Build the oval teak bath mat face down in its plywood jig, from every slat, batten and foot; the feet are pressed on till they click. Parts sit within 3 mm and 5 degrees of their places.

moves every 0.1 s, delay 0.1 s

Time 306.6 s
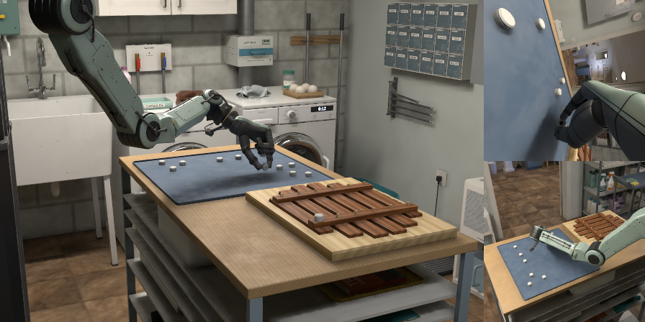C515 R519633719532575441590496543007t521537648i521573650m508552582r486549573e432592662

R499508502491500495500
R499509501496500498500
R500508500
R500507499
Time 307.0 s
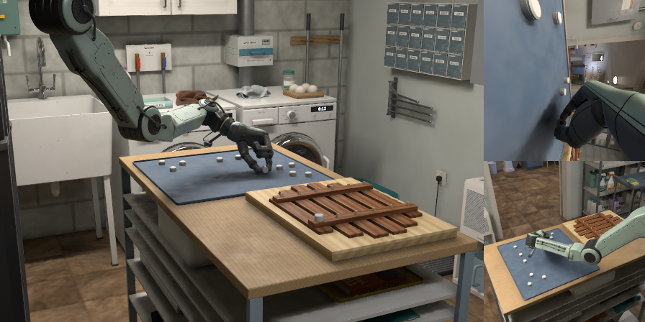C515 R519636720536565433590496543007t521537648i521573650m508552582r486549573e431588667

R500505499
hold
hold
hold
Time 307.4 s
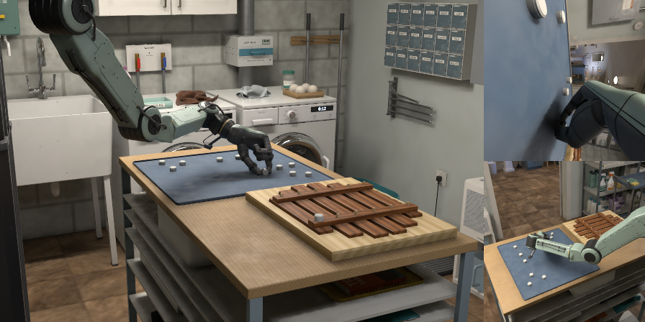C515 R519638720535566433590496543007t520537648i521573650m508552582r486549573e432588667

hold
R500501500
hold
hold
hold
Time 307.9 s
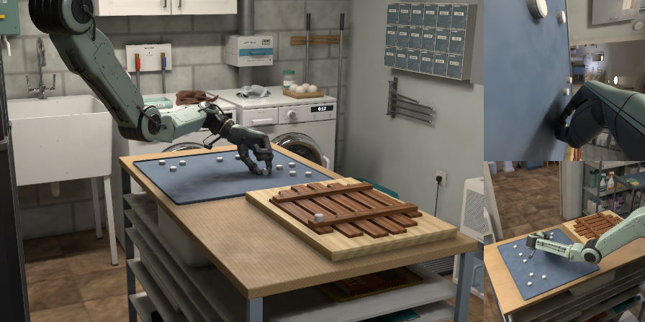C515 R519638720535566433590496544007t520537648i521573650m508552582r486549573e432588667

Rt500502500i500498500
Rt501500500i500499500
Rt500499500i500501500
hold
Rt500499500i500501500
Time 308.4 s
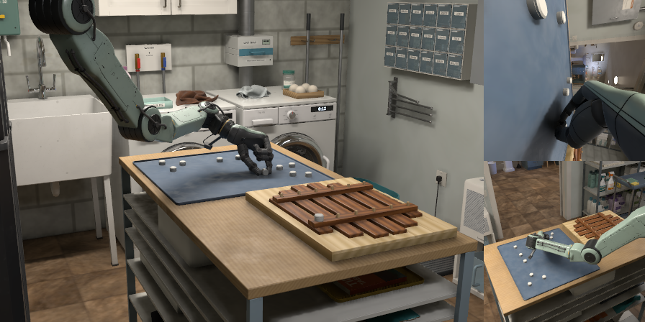C515 R519638720535566433590496544008t519536648i521574651m508552582r486549573e432588667

Rt501498500i500502500
Rt500494500i499505500
Rt501492500i499507499m500500503r500499503
Rt501492500m500499504r500499505
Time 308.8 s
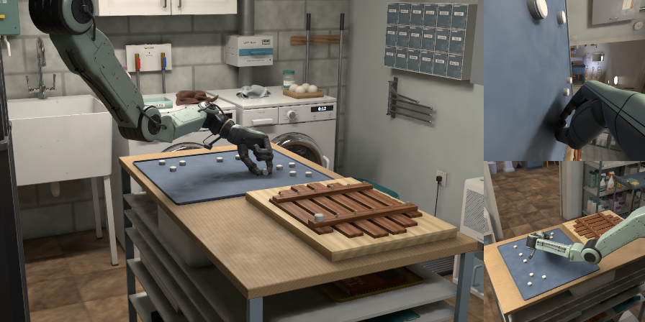C515 R519638720535566433590496544011t519534648i521576650m508552582r486549573e432588667

Rt501494500m500499504r500499505
Ri500501500m500500503r500500504
Rm500500503
Rt502499501
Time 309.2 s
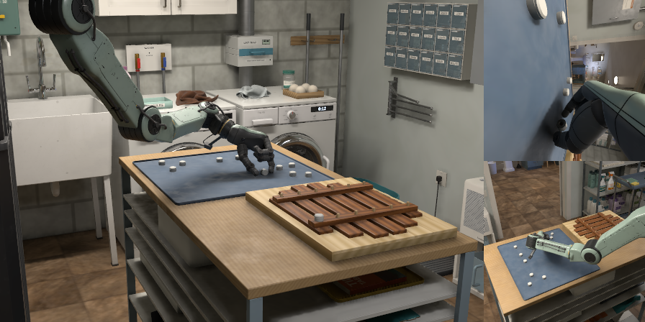C515 R519638720535566433590496544021t519527648i520582650m508552587r487548579e432588667

Rm499501502
Rt502500501
hold
Rt502501500
hold
Rt502502500
hold
R501500500t502502500
R501497500t502502500
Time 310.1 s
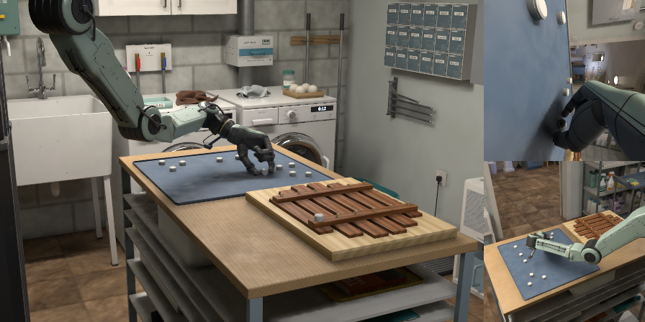C515 R519638720535566433590496543021t519527649i520582650m508552589r487548579e432588667

R501495500502500501500t502502500
R501495498508500504500t500502500
R501496496514500506500t499502500
R502496495517500507500
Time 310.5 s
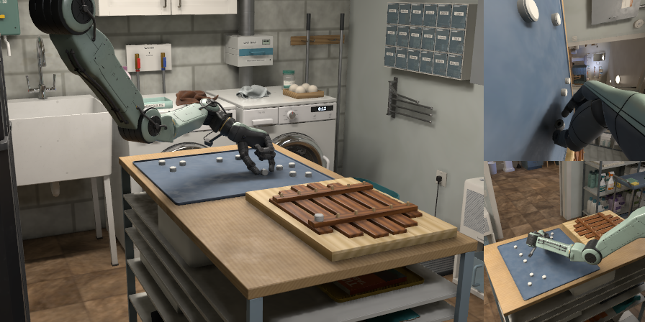C515 R519636720533570437590496543019t521529649i520582650m508552589r487548579e432590665

R502497495517501508500
R502498496517501508500
R502498496516500508500
R502499495516500508500
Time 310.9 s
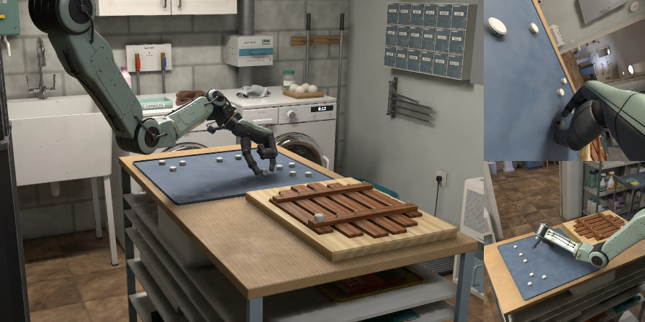C515 R520636719524588458591495541017t520531649i520582650m508552589r487548579e432595656

R502498495517501508500
R502498495517501508500
R503499495517501508500
R503500496517500508500
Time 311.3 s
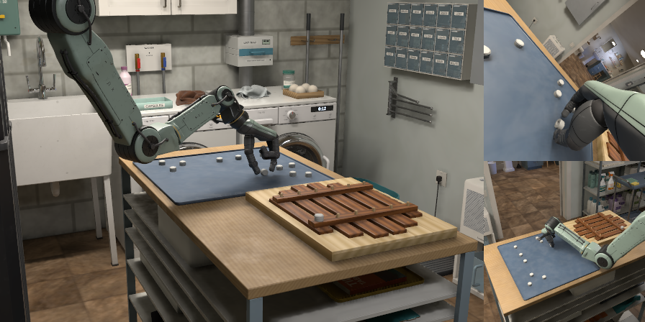C515 R520635718512598482592496540017t520531649i520582650m508552589r487548579e433599648

R502500495516500508500
R502499495517501508500
R502500495517501508500
R503500495517500508500
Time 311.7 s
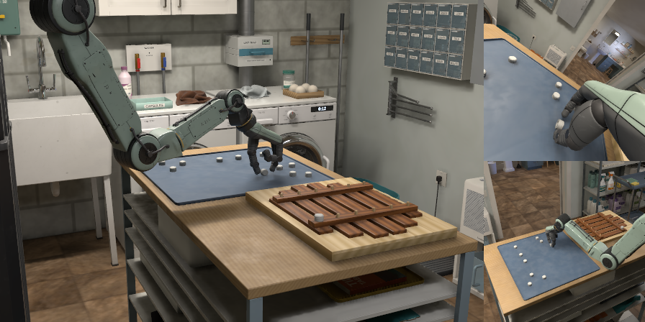C515 R520635717500600508592497538017t520531649i520582650m508552589r487548579e433602640

R502501495517500508500
R502501495517501508500
R502500496517501508500
R502501496517500508500
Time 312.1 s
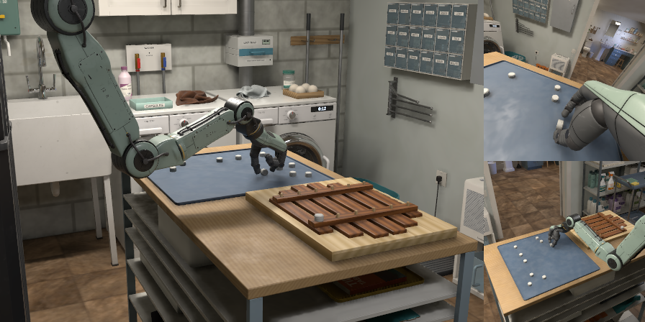C515 R521635716489593534593498537017t520531649i520582650m508552589r487548579e433604633

R502502496515500507500
R501501497509501504500
hold
R500500500500500500500
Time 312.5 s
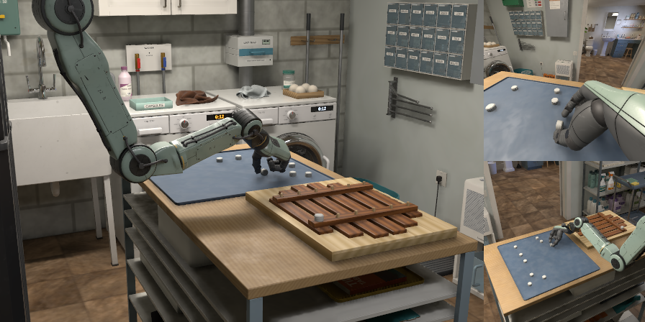C515 R521635715480583552593499536017t520531649i520582650m508552589r487548579e432605628

hold
hold
R499503501
R498505502
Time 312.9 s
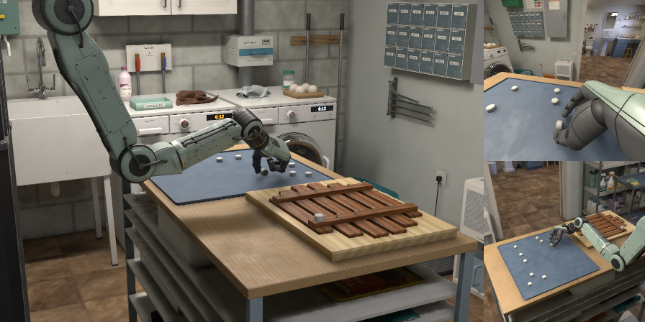C515 R521635715480583552593499536017t520531649i520582650m508552589r487548579e432605628

R498505501
R500504500
hold
R500501500
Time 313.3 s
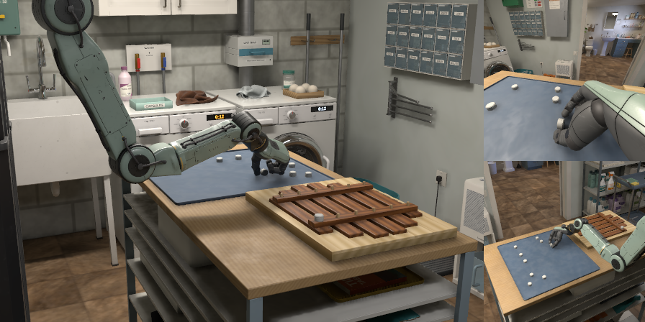C515 R521637716480583552593499536018t520531649i520582650m508552589r487548579e432605628

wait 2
Rt498501499i499501500
Rt499505500i500497501
Ri500496500
Ri500495500
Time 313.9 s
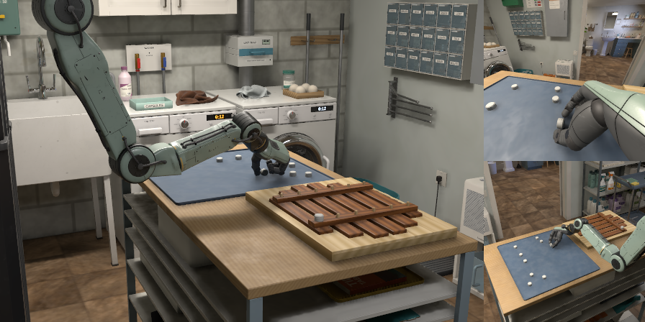C515 R521637716480583552593500536017t520532649i520582650m508552589r487548579e432605628

Rt499505500i501494500
Rt499505500
Rt499505500i501494500
Rt499501499i500498499
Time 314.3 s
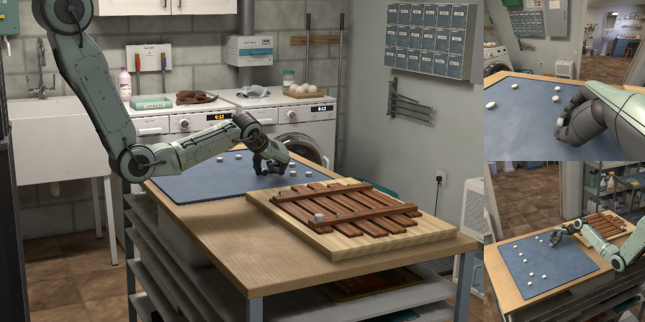C515 R521637716480583552593500536008t521537649i521576651m508552589r487548579e432605628

Rt499505498i500495498m500500499r500500499
Rt499508498i501493498m500500496r500500496
Rt499506499i500495499
R500499500m500500496r500500496
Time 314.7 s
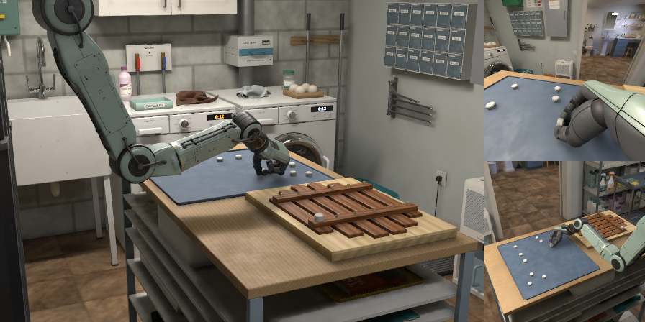C515 R521637716480583552593500536007t521537649i521574650m508553588r487548578e432605628

R500498500m500500496r500500497
R500493501499500500500t500504499i501496499r500501497
R500487501498500500500
R500487502493500497500
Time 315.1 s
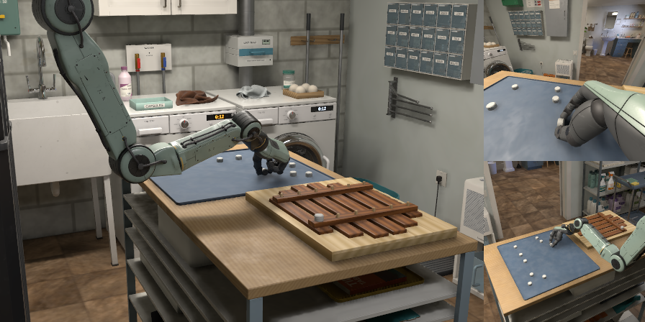C515 R521636716480583552593500536007t520538649i521574650m508553583r487549573e432605629

R499493503487499495500i500496499
R499496504484499493500
R499497504483499492500t501506498i500495498m500500499
R498498503483499493500t501504499i501496499
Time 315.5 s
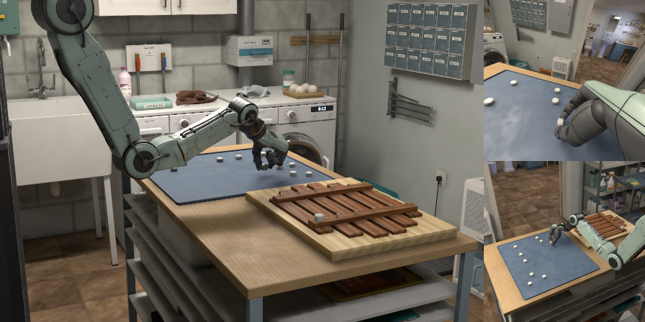C515 R521632716486592537593499537007t520538649i521574650m508553582r487549572e434604633

R498498503484499493500t501505499
R498499504484498492500i501495499
R498500504483498492500t500504499i500496499
R498499504483499492500
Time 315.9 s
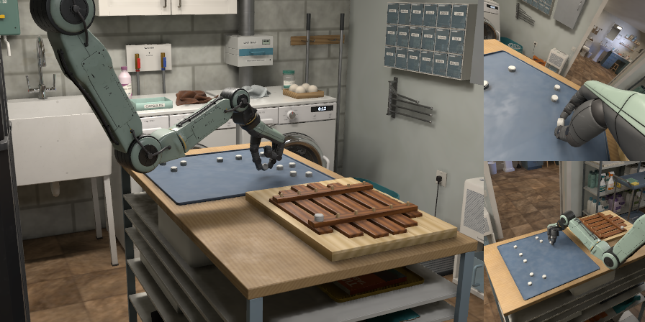C515 R520632717497599512592498539007t520538649i521574650m508553582r487549572e434602640

R498500504484499492500t501504499
R499500504484499492500
R498500503484499492500
R498501503484499492500
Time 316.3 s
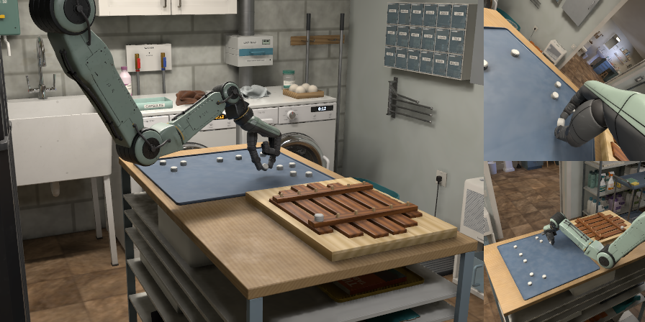C515 R520632717509599487591498541007t520538649i521574650m508553581r487549572e434599647

R498501504484499492500
R498502504484499492500
R498502504484499492500
R498502503484499491500
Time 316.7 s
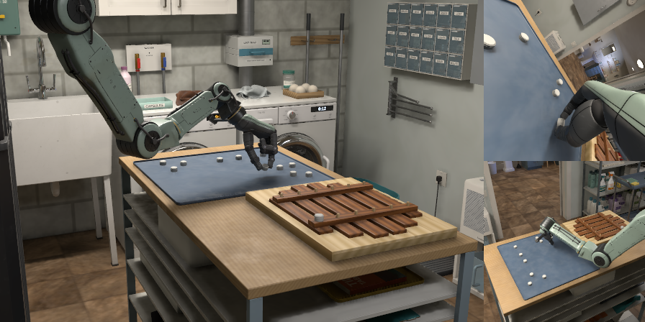C515 R520632718521591463590497543007t521538649i521574650m508553581r487549572e433596654

R498502503484498491500
R498504503485498492500
R498506503487499493500
R499508502492500495500
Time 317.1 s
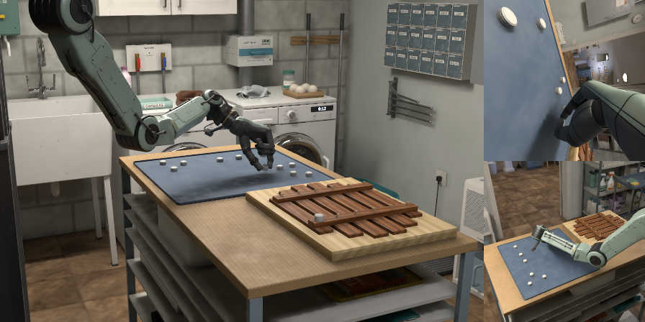C515 R520633718532575443589496546007t521538649i521574650m508553581r487549572e431593661

R500510500497500498500
R500508499
R500506499
R500504500
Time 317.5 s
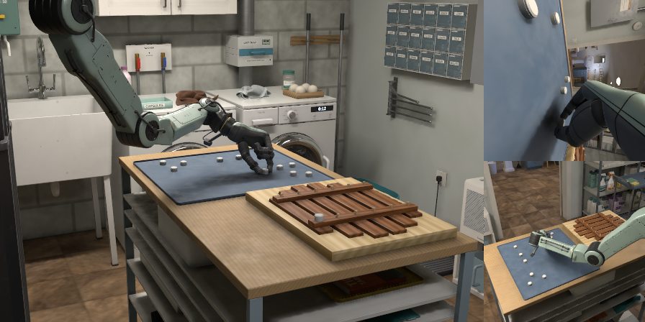C515 R520636718536569437589496546007t521538649i521574650m508553581r487549572e431592663

hold
hold
hold
Rt501504499m500500501r500500501
Rt500502500i500498500r500500501
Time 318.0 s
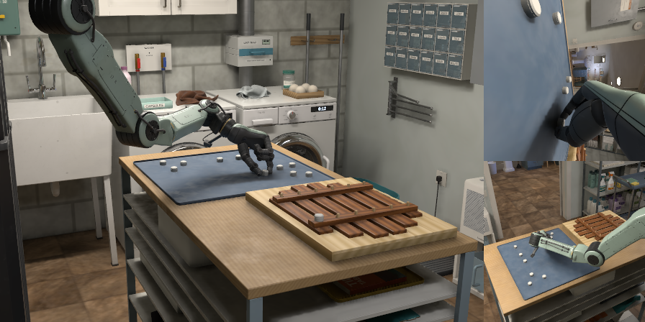C515 R519637718536570438589496546007t520538649i521574650m508553581r487549572e431592663

Rt500499500i500501500m500500499r500500499
Rm500500499r500500499
Rt500499500
Rt501499500i500501500
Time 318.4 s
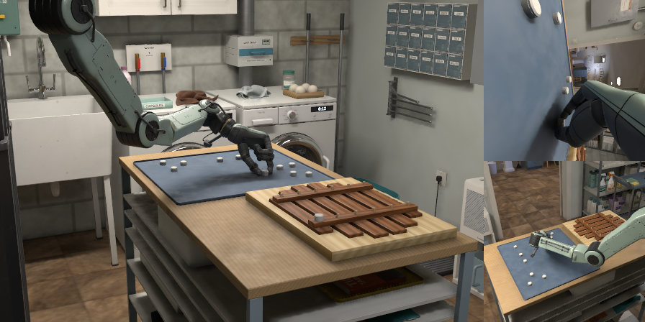C515 R520637718536570438589496546009t520537649i521576650m508553581r487549572e431592663

Rt501497500i500502500
Rt501493500i499506500m500500502r500500501
Rt500492500m500499504r500499504
Rt500493500m500498505r500499506
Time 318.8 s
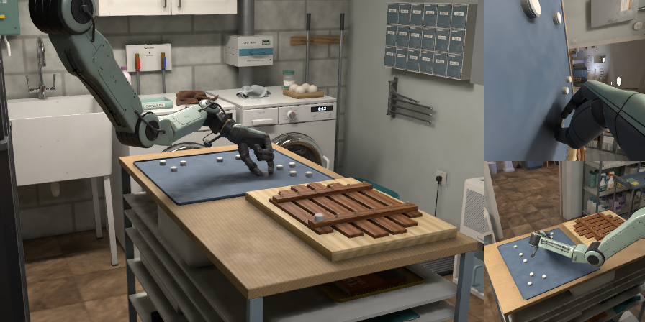C515 R520637718536570438589496546014t519533649i521579650m508553582r487549573e431592663

Rt500495500m500499504r500499505
Rm500500503r500500503
Rt501499500m500501502r500500502
Rt501500500m500501502
Rt501501500m500501502
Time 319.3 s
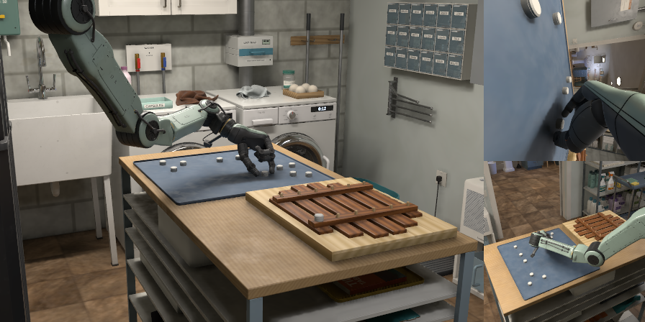C515 R519638718536570438589496546021t519527649i520582650m508552588r487548579e431592663

Rt501502500
hold
Rt501502500
R500493500t501502500
R500484500t501502500
R501481499504500503500t500501500
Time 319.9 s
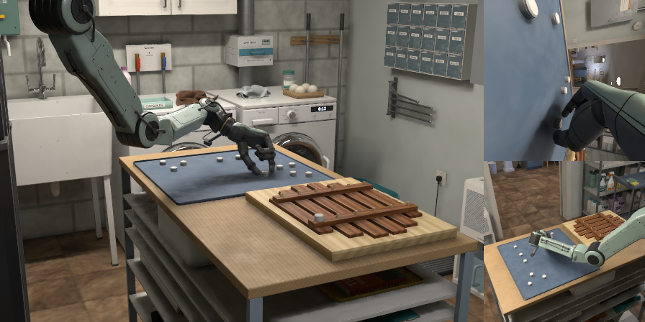C515 R520635719536570438589496546019t520530649i520582650m508552589r487548580e431592663

R501485498510500506500
R502487497514500508500
R501488497515499509500
R502488497515500509500
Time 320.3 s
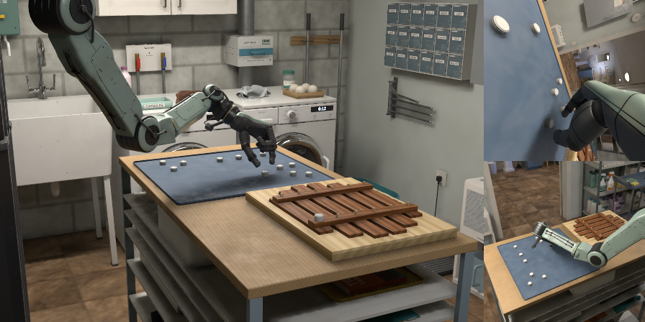C515 R520629718529582450589497546018t520530649i520582650m508552589r487548580e431594659

R502489497515500509500
R502489498515500509500
R502488497514500509500
R502489497514500509500
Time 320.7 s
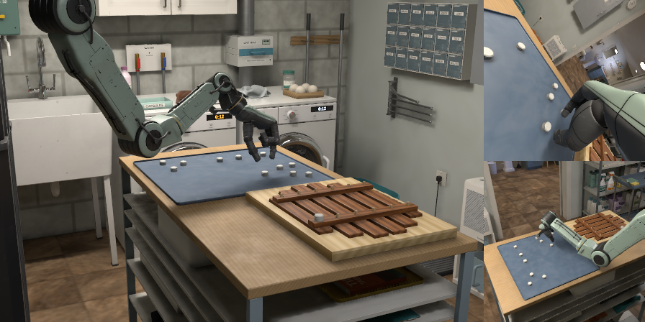C515 R520624718517594471589498546018t520530649i520582650m508552589r487548580e434596654

R501490497515500509500
R501490497515499509500
R502489497514499509500
R502492498510500506500
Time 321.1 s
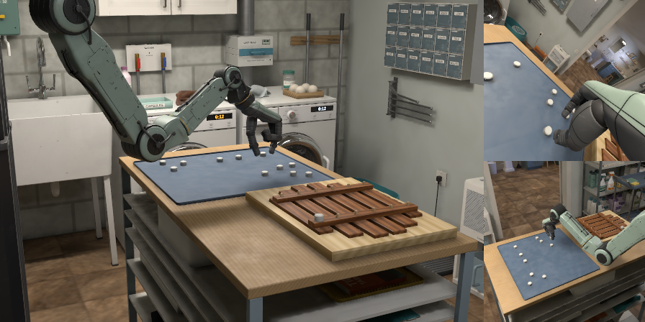C515 R520620718504600493589500546018t520530649i520582650m508552589r487548580e437597648

hold
hold
hold
Rt500498500i500503500m500500502
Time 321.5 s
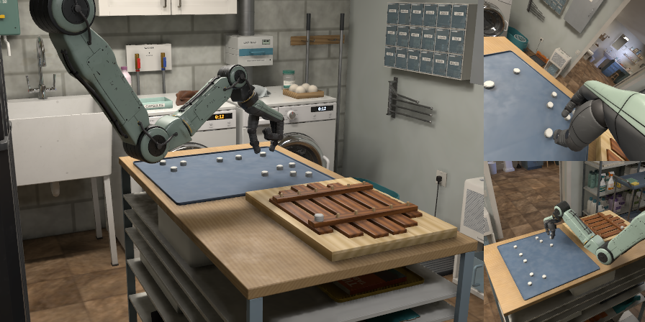C515 R520619718500600500589500546018t520530649i520582650m508552589r487548580e439597646

Rt499487502i500516502m499502518
Rt499472502i503526502m497523546
Rt500466500i507533499m498548554
Rt501469497i509527497m500563538
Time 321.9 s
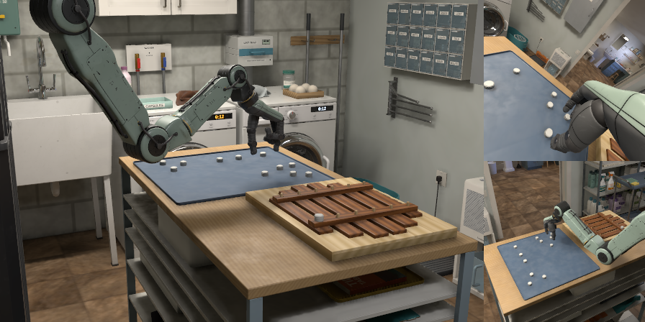C515 R520619718500600500589500546053t519511651i522603653m506562624r487548580e439597646

Ri508517497m503551515
Rt500492498m503530502
hold
Ri500499500m500499500
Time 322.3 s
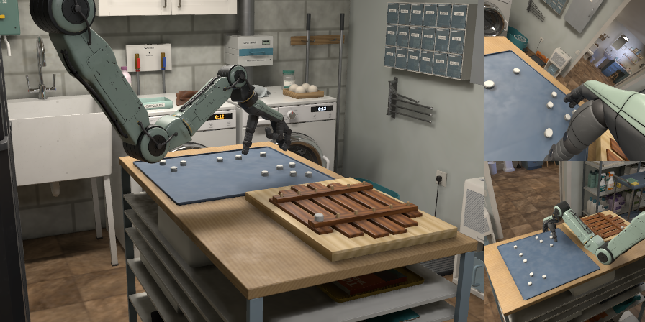C515 R520619718500600500589500546115t520487648i531625649m508624650r487548580e439597646

R500505499500499501500t500504501i500496501m500493500
R500511499500498501500t500507501i500493500m500489500
R500517499500497500500t500510501i500491500m500489500
R500521498500495500500t500510500i500490500m500489500
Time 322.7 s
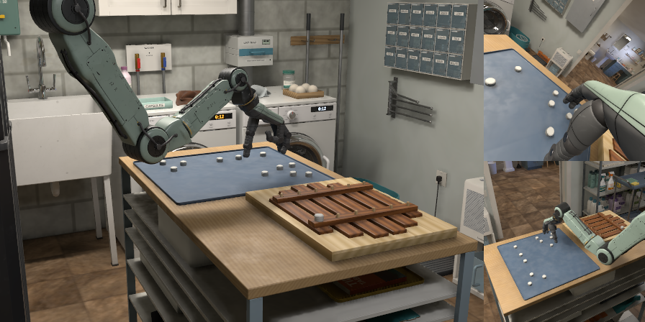C515 R520622718500600499588501548106t520493649i531619650m508616650r487548580e438598646

R500520498501495500500t500510500i500490500m500489500
R500515499501497500500t500510500i500490500m500489500
R500509499t500511500i500489500m500489500
R500504499t500511500i500489500m500489500
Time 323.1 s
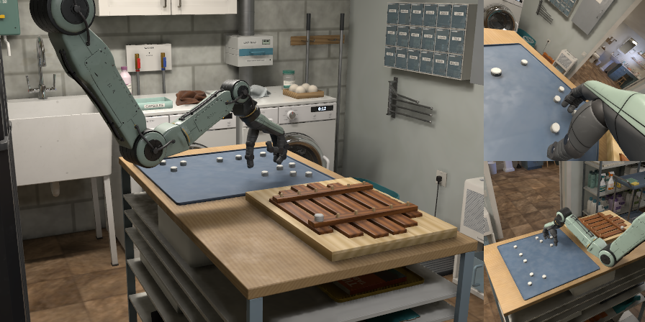C515 R520630717499600500585501553079t520505649i531606650m508602650r487548580e437599643

Rt500510500i500489500m500489500
Rt500510500i500489500m500489500
Rt500510500i500489500m500489500
Rt500509500i500489500m500489500
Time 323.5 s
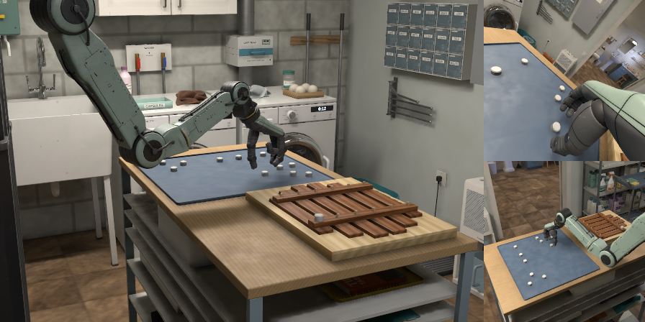C515 R520630717499600500585500553053t520518649i531592650m508588650r487548580e436600642

Rt500510500i500489500m500495500
Rt500510500i500495500m500495500
Rt500509500i500495500m500498500
Rt500502499m500496499r500500499
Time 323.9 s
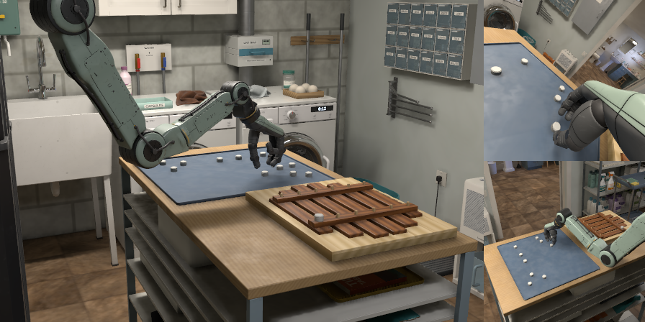C515 R520630717499600500585500553031t520530649i531581650m508579650r487548580e436600642

Rt500500499i500499500m500499500r500500501
R500501500t499500500i500499500r500500501
R500506499t500505500i500498500m500499500r500500499
R500511498500499499500t500499500i500499500m500501500r500500499
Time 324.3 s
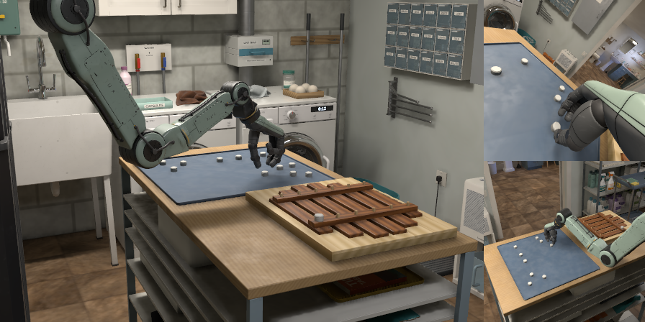C515 R520631717499600500585500553027t519532648i531578650m508578650r487548580e436600642

R500512499t500501500r500500499
R500510500500500500500i500501500r500500501
R500510500
R500508500
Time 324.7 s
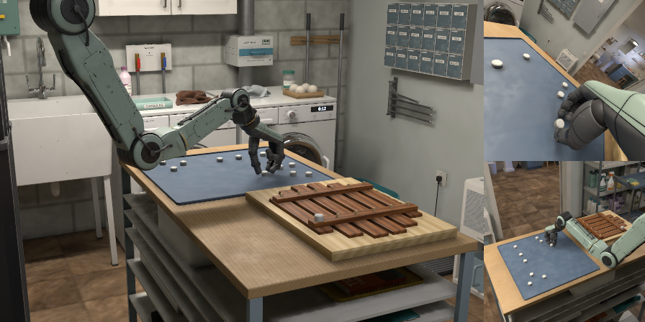C515 R520636716500600500584500554026t519534648i531578650m508578650r487548579e435601641

R500504500
hold
hold
hold
Rt500503500i500497500m500497500
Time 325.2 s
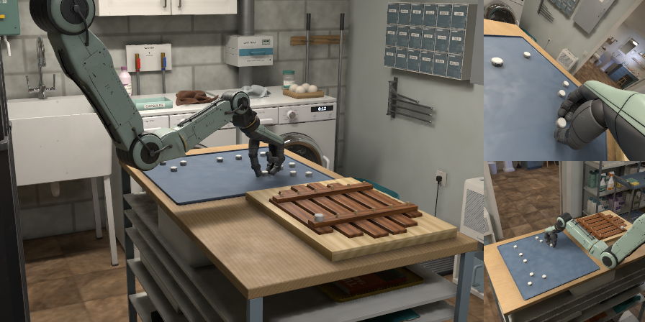C515 R520637717500600500584500554025t519534648i531578650m508579650r487548580e435601641

Rt500505500i500495500m500495500
R500500500i500495500
Rt500504500i500495500m500495500
Rt500504500i500494500m500495500
